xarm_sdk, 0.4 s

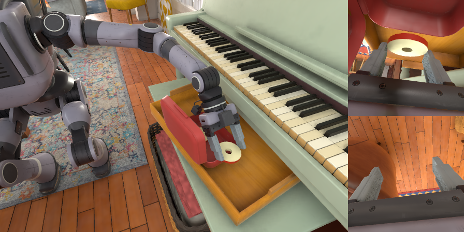R 464 0 809, 0 0 -100, 0 100 0, 94. L 519 642 568, 60 11 -79, -17 98 1, 67. Camera 819 408 1014, -73 20 -65, 31 95 -7
right.set_servo_cartesian([463.8, 0.1, 809.2, 180.0, 0.0, 180.0])
right.set_gripper_position(850)
left.set_servo_cartesian([519.1, 642.1, 568.0, 179.5, 37.6, -170.3])
left.set_gripper_position(607)

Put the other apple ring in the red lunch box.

right.set_servo_cartesian([463.7, 0.1, 809.3, 180.0, 0.0, 180.0])
left.set_servo_cartesian([458.6, 632.6, 552.2, 180.4, 36.2, -168.1])
left.set_gripper_position(567)
